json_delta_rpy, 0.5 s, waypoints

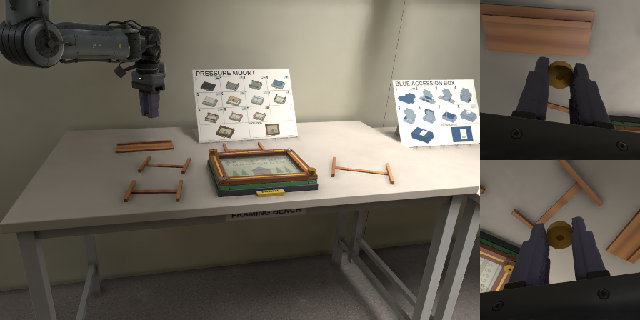R 274 -42 190, 0 0 -100, -50 87 0, 26. L 329 182 190, 0 0 -100, 96 -26 0, 24. Base. Camera 75 -1183 485, 38 85 -37, 92 -40 3

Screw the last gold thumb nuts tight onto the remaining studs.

{"right": {"position": {"x": -1.0, "y": 0.5, "z": -0.1}, "grip": 0.00}, "left": {"position": {"x": -0.9, "y": 0.2, "z": -0.1}, "grip": 0.00}, "base": {"forward": 115.4, "left": -78.2, "turn_left": -16.4}}
